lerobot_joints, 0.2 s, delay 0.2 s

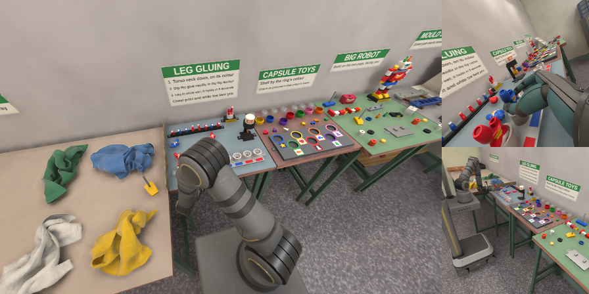R joints -33 44 8 126 76 -89 67, 468 91 853, 98 -1 -17, 2 -99 13, 10, tips 14 23 104, 13 55 105, 5 37 53. Torso joints 472. Base. Head -15 48. Camera 16 139 1442, 65 -17 -74, -26 -97 0
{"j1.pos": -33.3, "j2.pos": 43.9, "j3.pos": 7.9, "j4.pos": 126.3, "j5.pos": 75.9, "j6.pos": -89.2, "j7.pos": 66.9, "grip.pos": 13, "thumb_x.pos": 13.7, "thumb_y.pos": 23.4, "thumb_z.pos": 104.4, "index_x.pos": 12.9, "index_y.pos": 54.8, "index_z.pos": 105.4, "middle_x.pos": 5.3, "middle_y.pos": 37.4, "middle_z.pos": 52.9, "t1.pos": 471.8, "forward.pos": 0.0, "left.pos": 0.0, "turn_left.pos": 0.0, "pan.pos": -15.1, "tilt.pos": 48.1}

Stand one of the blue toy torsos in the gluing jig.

{"j1.pos": -33.5, "j2.pos": 46.2, "j3.pos": 7.5, "j4.pos": 125.3, "j5.pos": 75.7, "j6.pos": -89.8, "j7.pos": 67.7, "grip.pos": 0, "thumb_x.pos": 13.5, "thumb_y.pos": 28.8, "thumb_z.pos": 103.3, "index_x.pos": 13.6, "index_y.pos": 49.7, "index_z.pos": 104.1, "middle_x.pos": 5.3, "middle_y.pos": 37.5, "middle_z.pos": 54.5, "t1.pos": 471.8, "forward.pos": 0.2, "left.pos": -0.1, "turn_left.pos": 0.0, "pan.pos": -15.1, "tilt.pos": 48.0}
